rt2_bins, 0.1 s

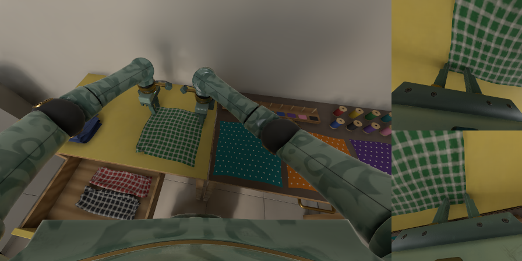R 561 -31 773, 0 0 -100, 98 -21 0, 35. L 615 191 773, 0 0 -100, -98 20 0, 36. Base. Head 0 58. Camera 155 0 1307, 53 0 -85, 0 -100 0

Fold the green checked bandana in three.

0 127 128 128 128 128 128 196 127 128 128 128 128 128 195 128 128 128 128 128
